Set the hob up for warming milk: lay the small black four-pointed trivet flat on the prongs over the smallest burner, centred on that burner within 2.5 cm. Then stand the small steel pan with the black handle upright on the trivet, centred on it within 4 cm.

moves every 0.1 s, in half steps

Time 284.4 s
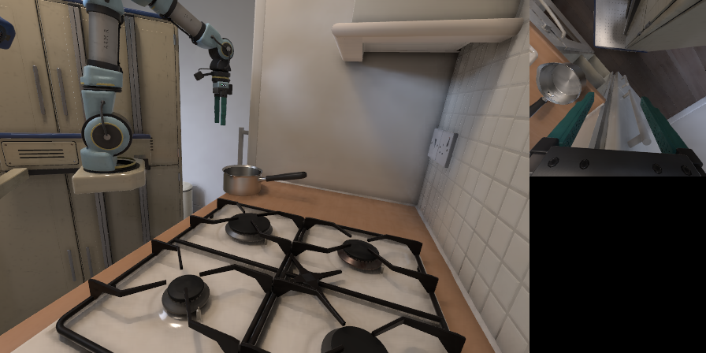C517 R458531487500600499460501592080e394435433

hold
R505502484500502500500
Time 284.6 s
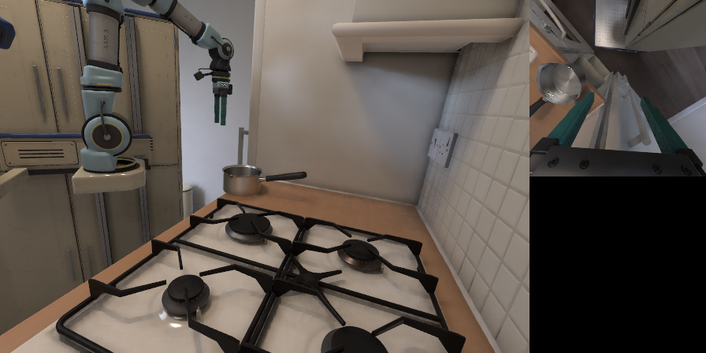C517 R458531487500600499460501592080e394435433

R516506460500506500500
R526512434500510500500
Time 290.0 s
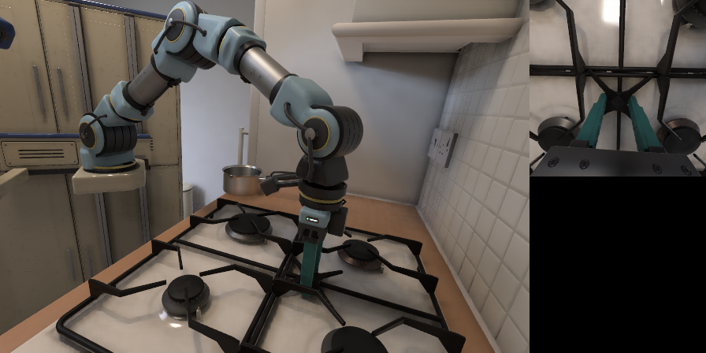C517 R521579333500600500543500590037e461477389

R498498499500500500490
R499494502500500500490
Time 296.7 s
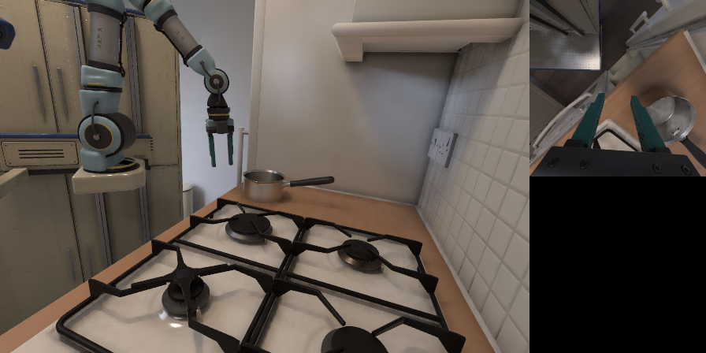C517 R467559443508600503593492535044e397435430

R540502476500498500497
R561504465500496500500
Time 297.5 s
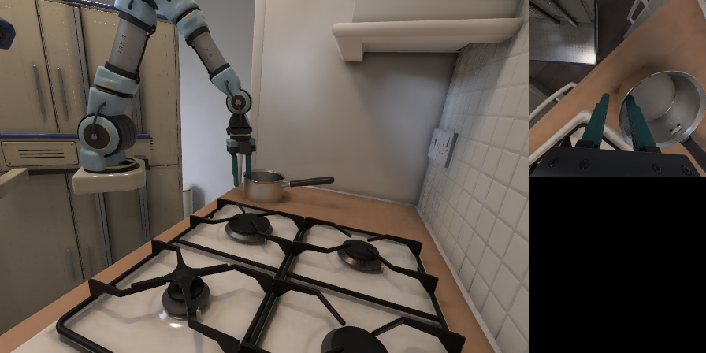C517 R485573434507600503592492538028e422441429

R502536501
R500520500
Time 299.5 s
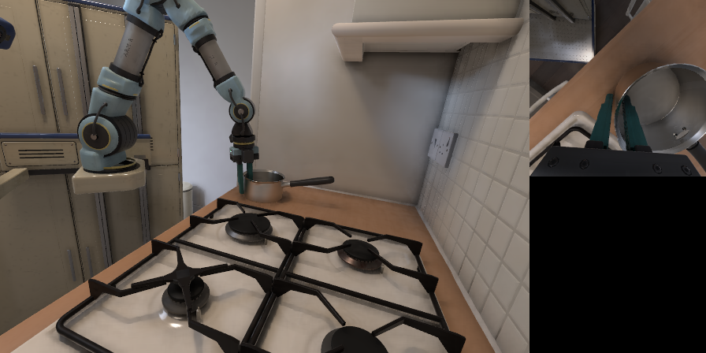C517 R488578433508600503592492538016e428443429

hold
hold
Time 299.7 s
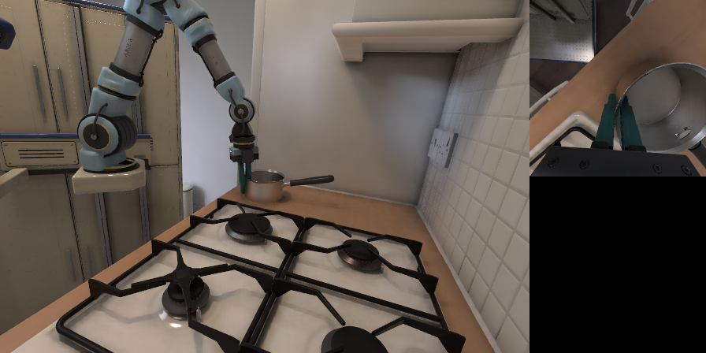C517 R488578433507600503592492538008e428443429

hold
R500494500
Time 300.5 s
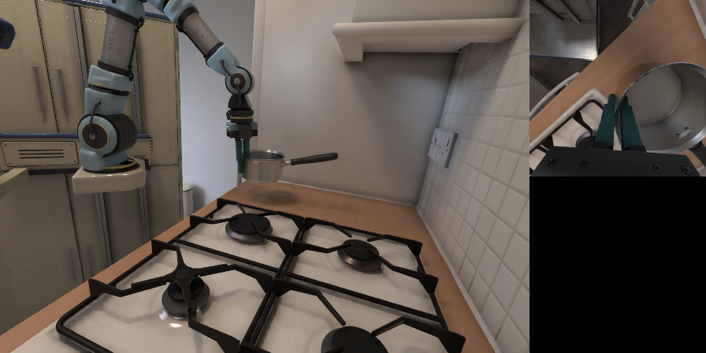C517 R486559426507600503592492538008e412437427

R476466408
R474486400
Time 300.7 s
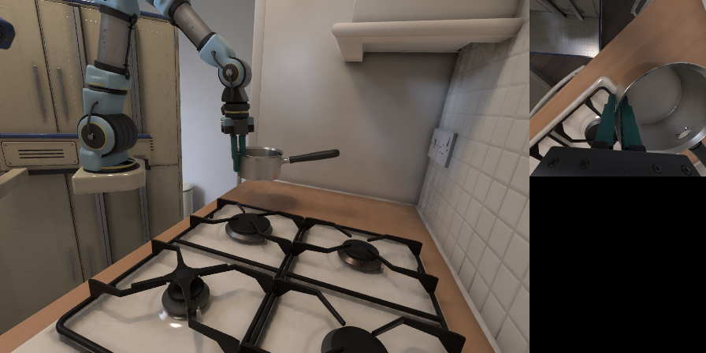C517 R483555414507600503592492538008e408437425

R474496397
R474498397
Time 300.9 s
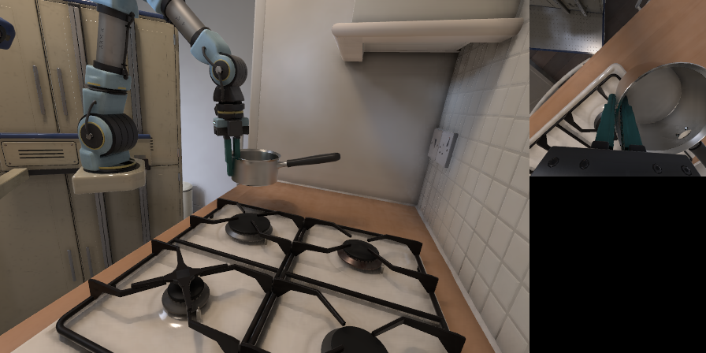C517 R480555403507600504592492538008e408437424

R474498397
R474496397
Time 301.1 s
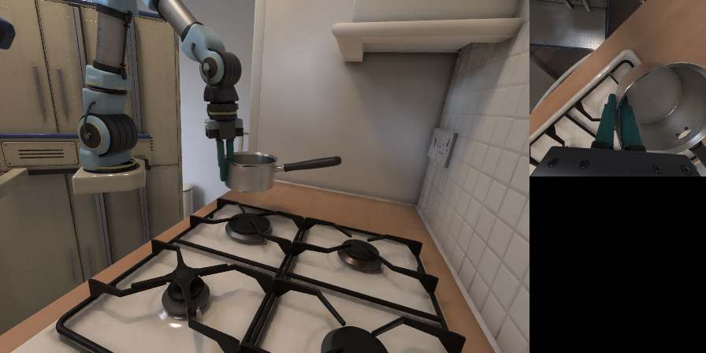C517 R477555391507600504592492538008e408437421

R474496397
R472498396
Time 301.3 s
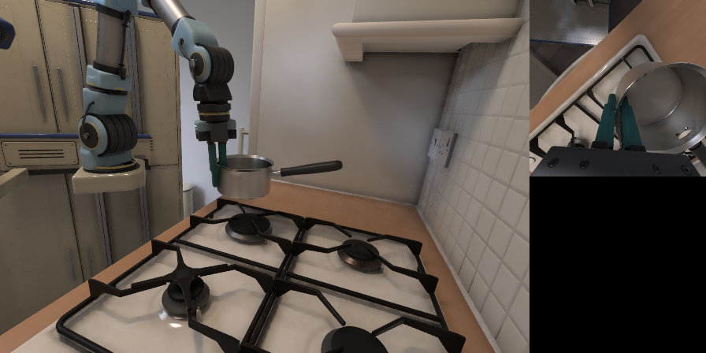C517 R474555381507600504592492538008e409437419

R474496397
R474496397
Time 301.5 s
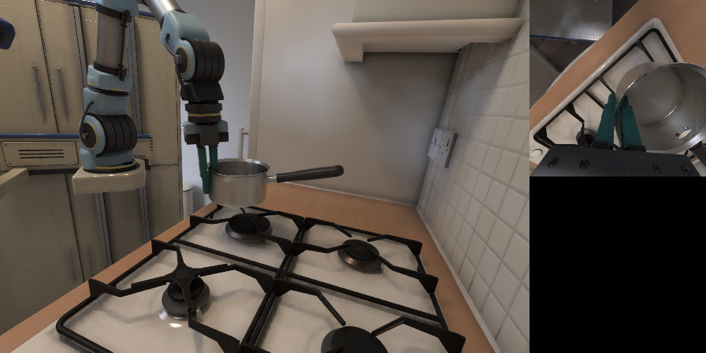C517 R471555369507600504592493538008e411438415

R474496397499500497500
R474498397
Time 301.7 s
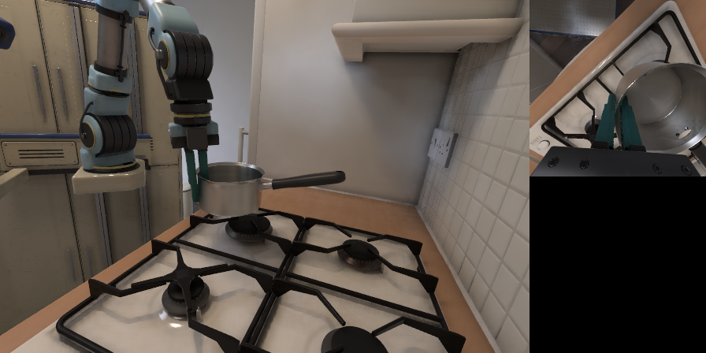C517 R468555358507600504592492538008e414439411

R473496399
R473496399
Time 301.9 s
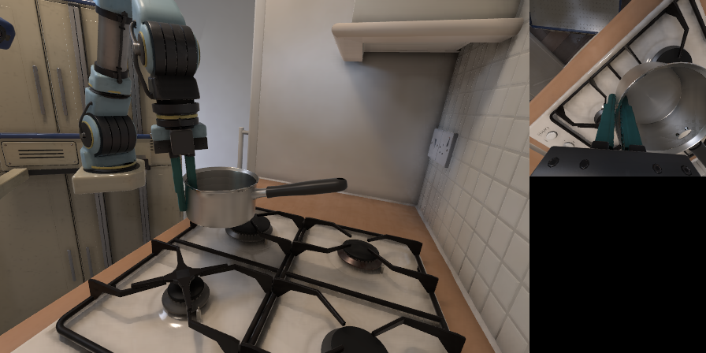C517 R465555347507600504592492538008e416441407

R474498397
R473502399
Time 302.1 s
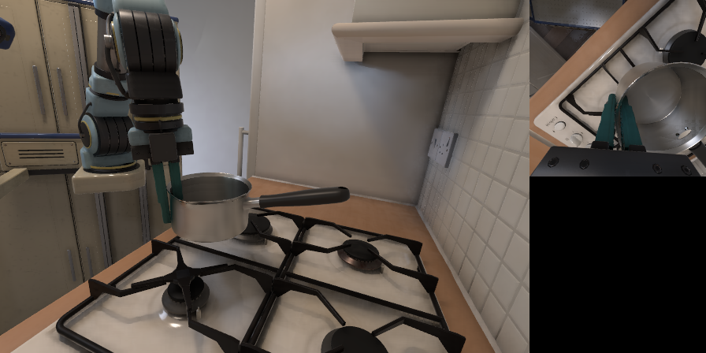C517 R463555339507600504592492538008e419443401

R474506404
R477510411
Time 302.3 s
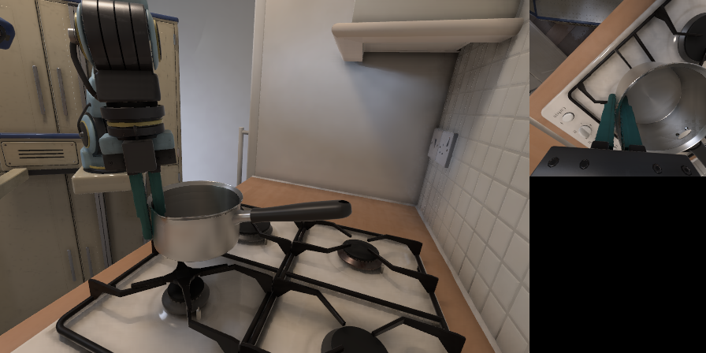C517 R460557326507600504592492538008e421446395

R481510430
R487508451
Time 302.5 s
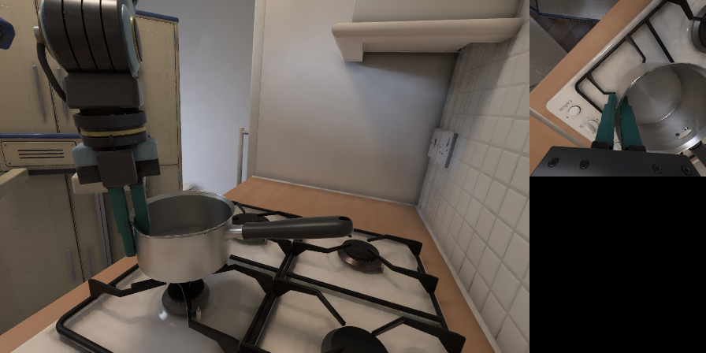C517 R458558319506600504592493538008e423449389

R494502477
hold
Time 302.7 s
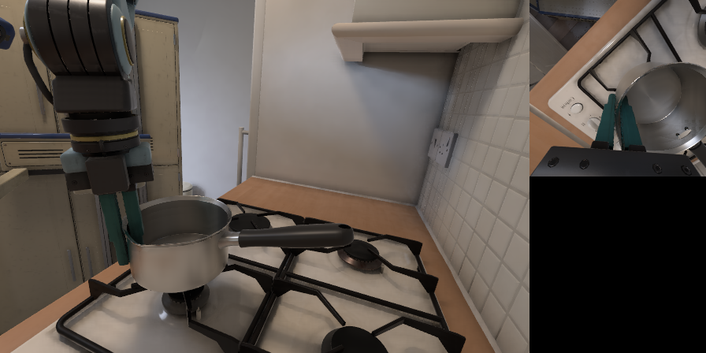C517 R458559317506600504592493538008e423450387

R500496500
hold
R500498500501500496500
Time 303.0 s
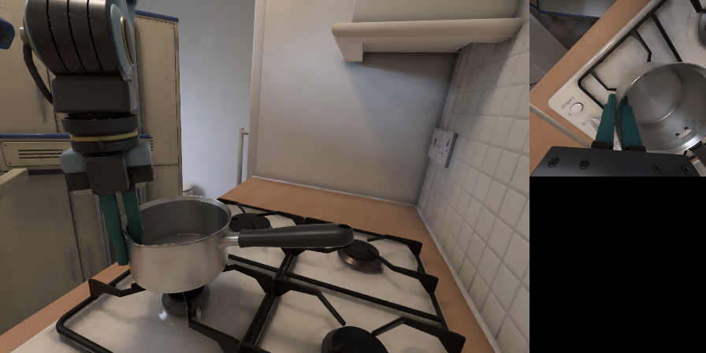C517 R458559317506600503592493538008e423450387

R501508503
R501520503
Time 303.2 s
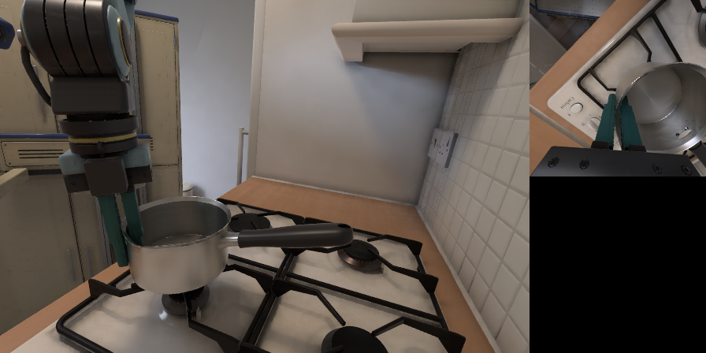C517 R458560317507600503592492538008e423450387

R500522500
R500518500
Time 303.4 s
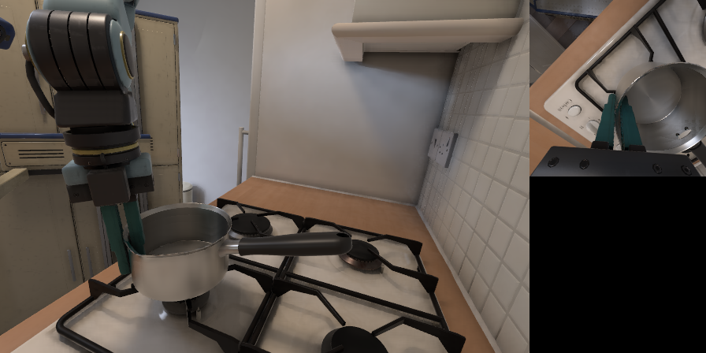C517 R458563317507600503592492538008e424451386

R499508502
hold
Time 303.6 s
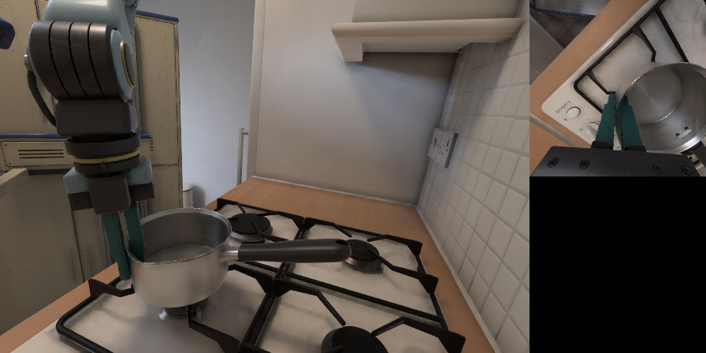C517 R458565317507600503592492538008e425452385

hold
hold
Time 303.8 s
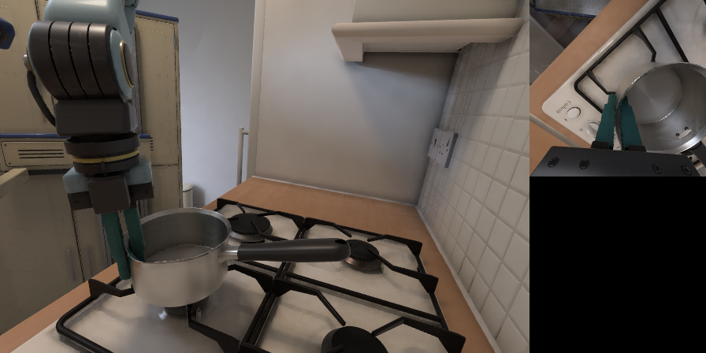C517 R458564317507600503592492538008e424452385

R500498500500500500523
hold
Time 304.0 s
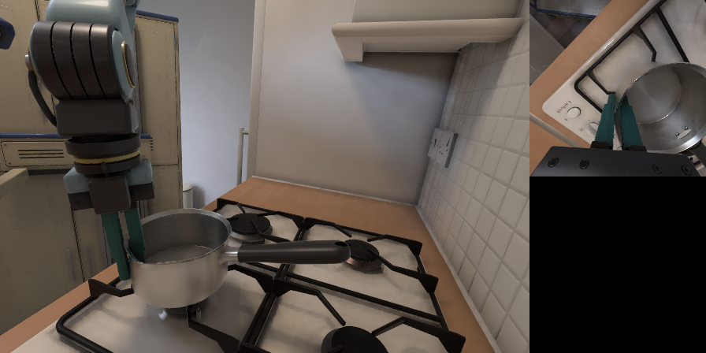C517 R458564317507600503592493538013e425452385

hold
hold
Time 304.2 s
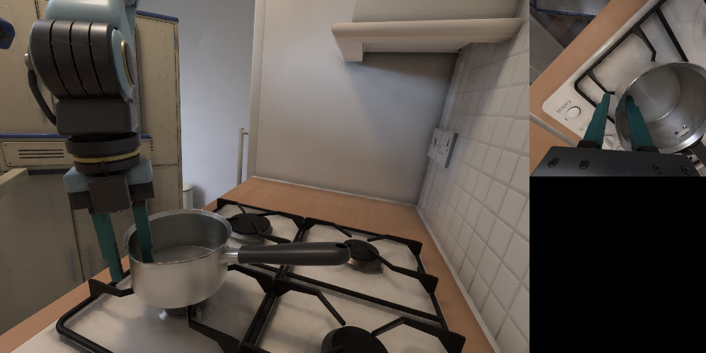C517 R458564317507600503592492538030e425452385

hold
hold
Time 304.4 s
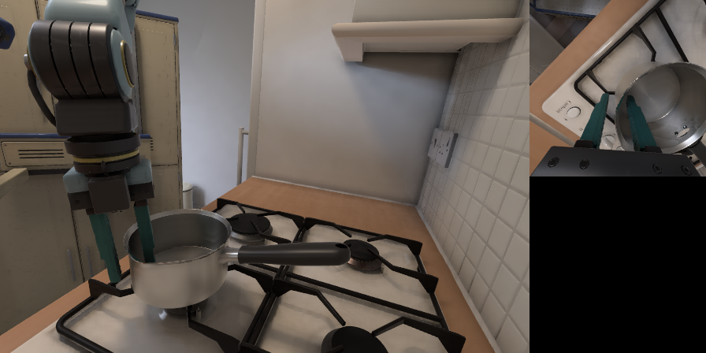C517 R458564317507600503592492538031e425452385

R499494502500500500505
R497474501
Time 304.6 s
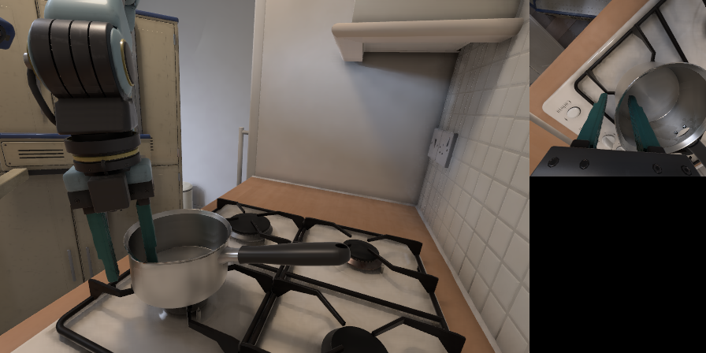C517 R458563317507600503592492538036e424452385

R496450499498500499511
R494424498
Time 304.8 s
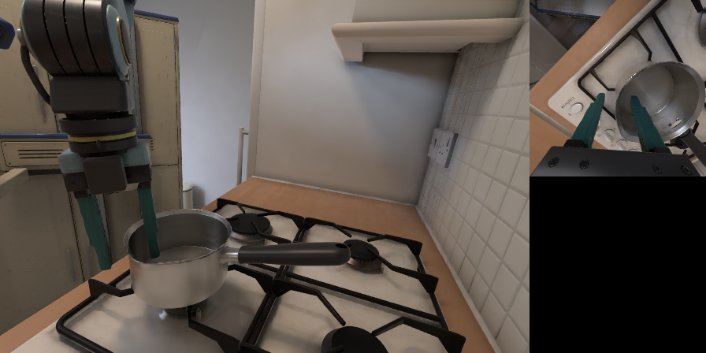C517 R457557317508600503592492538047e423450387

R492406497500500500525
R489400498
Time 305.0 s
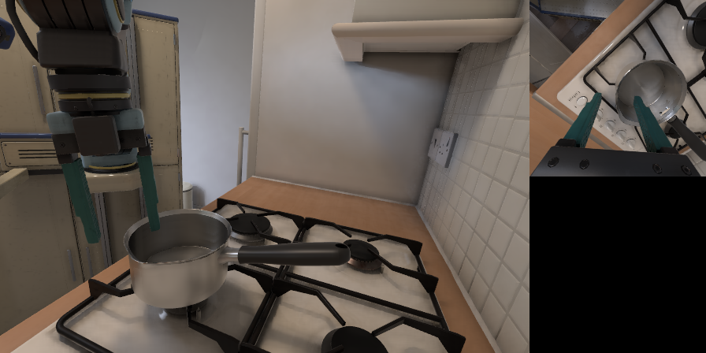C517 R456547316508600503592492538060e420448390

R491404499502500501525
R494424498
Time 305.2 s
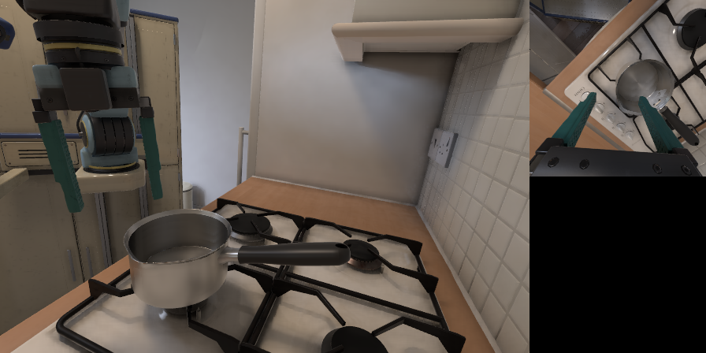C517 R456537316507600503592492538078e418446393

R496448499
R496472499
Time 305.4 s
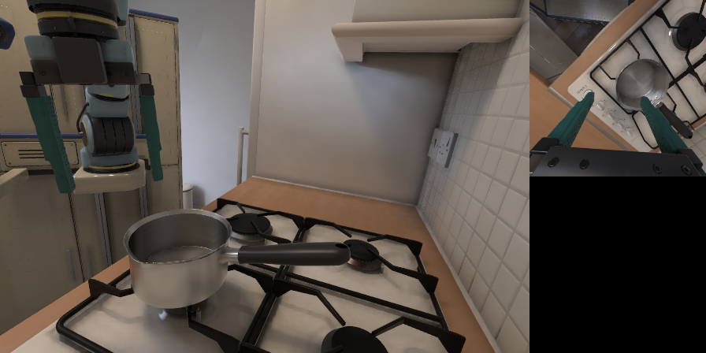C517 R455532316507600503592492538080e417445394

hold
hold
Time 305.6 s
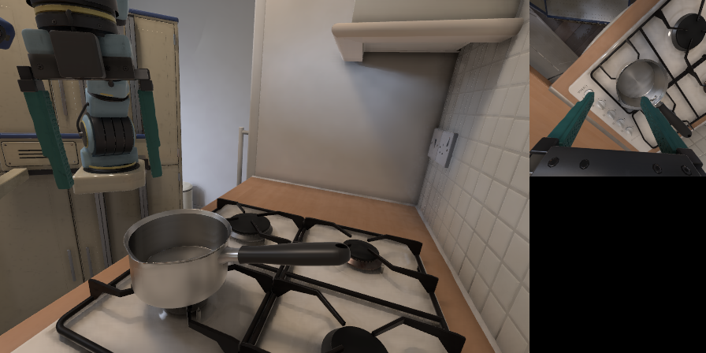C517 R455532316507600503592492538080e416445394

hold
hold
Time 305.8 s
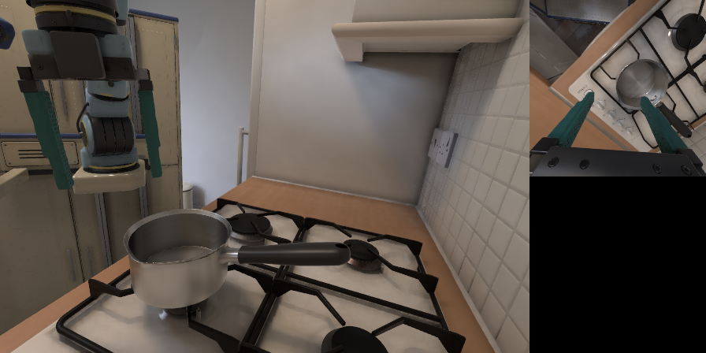C517 R455532316507600503592492538080e416445394

hold
hold
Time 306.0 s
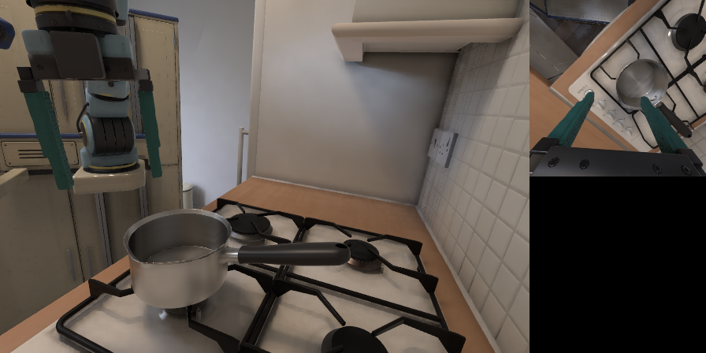C517 R455532316507600503592492538080e416445394

hold
hold
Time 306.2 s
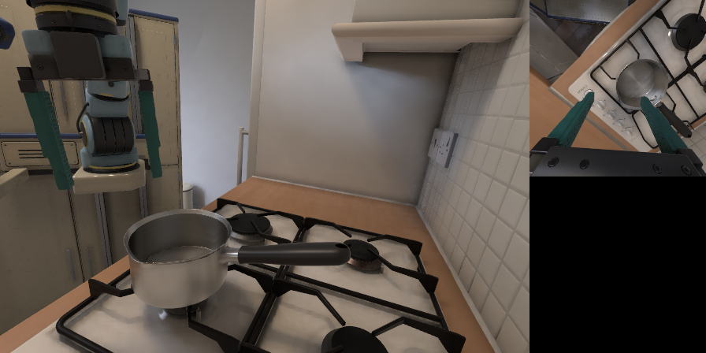C517 R455532316507600503592492538080e416445394

done
